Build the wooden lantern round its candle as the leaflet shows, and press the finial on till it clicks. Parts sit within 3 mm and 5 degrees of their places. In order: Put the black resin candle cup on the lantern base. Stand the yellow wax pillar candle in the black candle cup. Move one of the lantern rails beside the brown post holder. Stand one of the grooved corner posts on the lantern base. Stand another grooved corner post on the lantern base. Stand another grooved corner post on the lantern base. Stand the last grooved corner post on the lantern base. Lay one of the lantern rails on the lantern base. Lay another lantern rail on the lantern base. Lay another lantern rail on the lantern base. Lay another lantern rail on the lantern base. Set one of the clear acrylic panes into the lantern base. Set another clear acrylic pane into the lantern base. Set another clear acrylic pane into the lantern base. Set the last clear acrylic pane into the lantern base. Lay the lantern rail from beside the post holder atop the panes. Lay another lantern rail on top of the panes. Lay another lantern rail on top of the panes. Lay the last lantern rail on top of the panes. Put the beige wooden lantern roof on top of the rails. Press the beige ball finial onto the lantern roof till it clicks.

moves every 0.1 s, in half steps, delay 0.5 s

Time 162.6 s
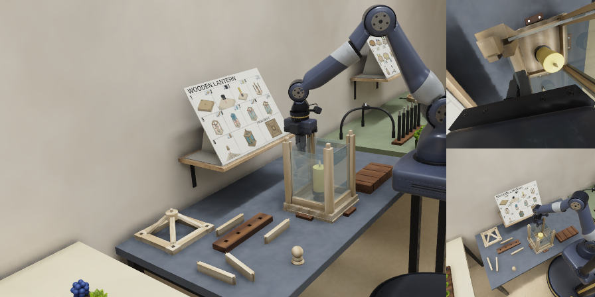C517 R558633639500600500576500435002e622522628

hold
hold
R502474501500502500525
R503448499
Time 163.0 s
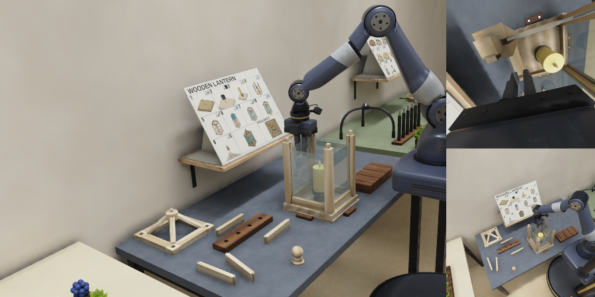C517 R558633639500600500576500435015e622522628

R499424497
R491412491500498500500
R470412466
R445420440500498500500
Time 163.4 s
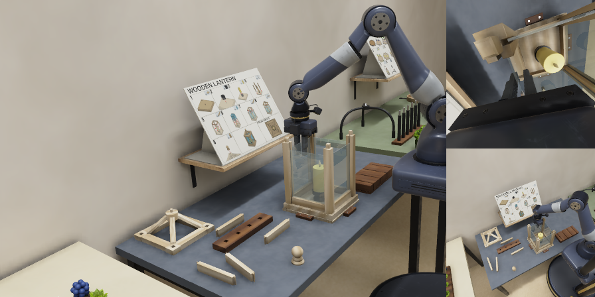C517 R558631639500600500576500435020e623521628

R430444419500496500500
R424474407500496500500
R438524407
R454566411500498500500
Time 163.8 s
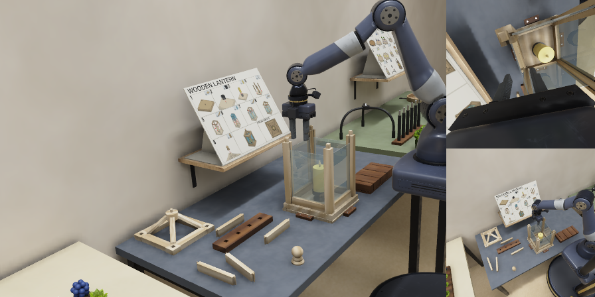C517 R555613636500600501576501435040e629517625

R470590419
R477598423
R481602423
R483602424
